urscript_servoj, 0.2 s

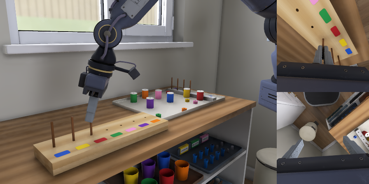R joints -45 27 -9 101 -13 64 43, 377 -9 292, 0 0 -100, 0 100 0, 110. L joints 95 35 6 82 -3 29 -3, 54 750 86, 2 25 -97, -100 7 0, 4. Torso joints 541. Base. Camera -527 665 289, 97 -8 -23, -8 -100 0
servoj([-0.7771, 0.4769, -0.1632, 1.7707, -0.2301, 1.1195, 0.7478]) # right
rq_move(0) # right
servoj([1.6572, 0.6029, 0.0982, 1.4290, -0.0515, 0.5032, -0.0557]) # left
rq_move(245) # left
set_torso([0.541])
set_base([0.000, 0.000, 0.0000])

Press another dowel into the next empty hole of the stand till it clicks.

servoj([1.6548, 0.6189, 0.0956, 1.4259, -0.0521, 0.4895, -0.0554]) # left
rq_move(255) # left
set_base([0.000, 0.000, 0.0002])
